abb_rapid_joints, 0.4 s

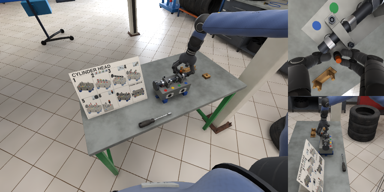R joints 103 56 -115 96 -67 7 71, 801 -439 930, 9 11 -99, 52 84 14, 23, tips 0 -24 158, 15 22 161, -15 21 160. Torso joints 729. Base. Head -12 49. Camera 133 -24 1541, 64 -13 -76, -21 -98 0
MoveAbsJ [103.0,56.1,-115.3,95.6,-67.1,7.0,71.4], vmax, fine, tool0;
g_MoveTo 22.9;
Set_thumb [0.0,-24.1,157.8];
Set_index [15.2,21.8,160.8];
Set_middle [-15.2,20.7,160.2];
Set_torso [729.0];
Set_base [0.0,0.0,0.0];
Set_head [-12.0,49.0];

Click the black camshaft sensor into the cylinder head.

MoveAbsJ [105.3,55.4,-115.1,96.1,-70.4,8.1,72.3], vmax, fine, tool0;
g_MoveTo 29.5;
Set_thumb [0.0,-26.8,158.2];
Set_index [15.2,25.1,160.6];
Set_middle [-15.2,25.5,160.1];
Set_torso [728.0];
